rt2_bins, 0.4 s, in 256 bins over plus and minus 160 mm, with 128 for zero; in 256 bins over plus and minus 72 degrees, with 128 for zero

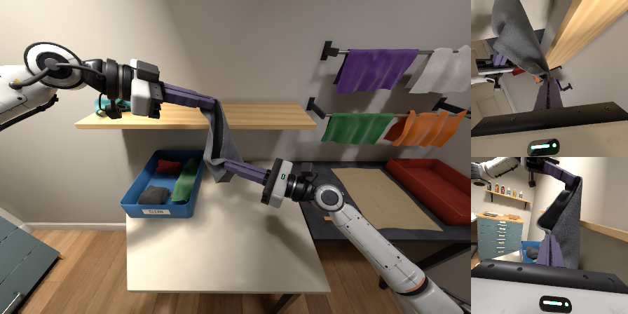R 505 16 276, 42 91 3, 90 -42 8, 3. L 561 69 439, 46 -81 -37, 88 36 31, 3. Base. Head 0 38. Camera 156 0 576, 79 0 -61, 0 -100 0

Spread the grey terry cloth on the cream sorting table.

0 128 126 128 126 128 128 255 128 128 127 121 133 130 254 128 128 128 128 128
